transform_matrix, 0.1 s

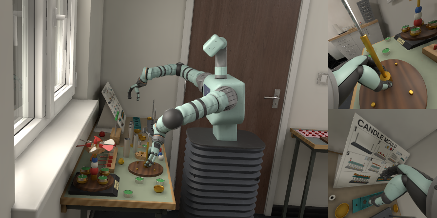R 501 -381 223, 0 0 -100, 70 -71 0, 60, tips 13 3 105, 20 76 105, 5 76 105. L 412 236 34, 41 8 -91, 18 -98 -1, 21, tips 14 -20 105, 20 -53 106, 5 -54 105. Base. Camera 491 1793 689, -9 -97 -23, -99 7 9
right matrix: 0.710 0.704 0.000 0.501 0.704 -0.710 0.001 -0.381 0.000 -0.001 -1.000 0.223; gripper: 0.060; thumb: 0.013 0.003 0.105; index: 0.020 0.076 0.105; middle: 0.005 0.076 0.105
left matrix: 0.893 0.180 0.413 0.412 0.161 -0.984 0.081 0.236 0.421 -0.006 -0.907 0.034; gripper: 0.021; thumb: 0.014 -0.020 0.105; index: 0.020 -0.053 0.106; middle: 0.005 -0.054 0.105
base: 0.000 0.000 0.000

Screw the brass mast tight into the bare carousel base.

right matrix: 0.711 0.704 -0.001 0.501 0.704 -0.711 0.000 -0.381 -0.001 0.000 -1.000 0.223; thumb: 0.013 0.003 0.104
left matrix: 0.904 -0.081 0.419 0.412 -0.076 -0.997 -0.029 0.238 0.420 -0.006 -0.908 0.034; gripper: 0.006; thumb: 0.013 -0.040 0.099; index: 0.018 -0.043 0.103; middle: 0.005 -0.045 0.101
